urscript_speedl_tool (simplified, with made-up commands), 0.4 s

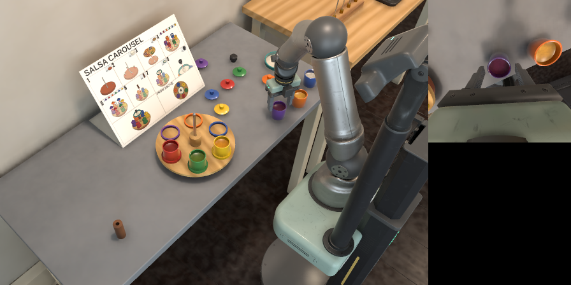R 242 1142 1099, 1 100 0, 92 0 39, 68. Base. Camera 1203, 0 78 63, 100 0 0

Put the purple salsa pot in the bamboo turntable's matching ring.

speedl(in_tool([0.001, -0.001, 0.046, 0.00, 0.00, 0.00]), a=5)
rq_move(97)
set_base([0.000, 0.000, 0.000])
